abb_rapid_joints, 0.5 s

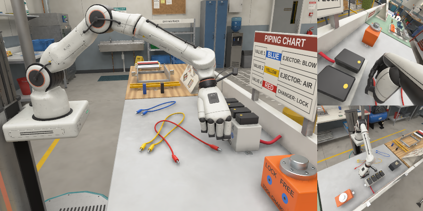R joints 15 46 72 -49 62 83, 756 -259 44, 16 17 -97, -6 -98 -18, 0, tips 24 56 152, 27 77 153, 9 62 102, -14 57 91, -30 55 82. Torso joints 533. Base. Camera 462 -1025 460, 7 94 -34, 100 -9 -3
MoveAbsJ [14.7,46.2,72.2,-48.5,62.1,83.3], vmax, fine, tool0;
g_MoveTo 0.0;
Set_thumb [24.3,56.4,151.9];
Set_index [27.3,76.6,153.5];
Set_middle [9.3,61.8,102.2];
Set_ring [-14.3,57.1,90.8];
Set_little [-30.0,55.5,82.3];
Set_torso [533.0];
Set_base [0.0,0.0,0.0];

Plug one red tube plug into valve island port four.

MoveAbsJ [12.8,48.2,68.8,-53.0,75.6,95.6], vmax, fine, tool0;
g_MoveTo 11.7;
Set_thumb [24.1,43.7,154.1];
Set_index [25.2,91.1,156.7];
Set_middle [8.3,61.8,105.2];
Set_ring [-14.3,57.1,93.8];
Set_little [-30.0,55.4,83.5];
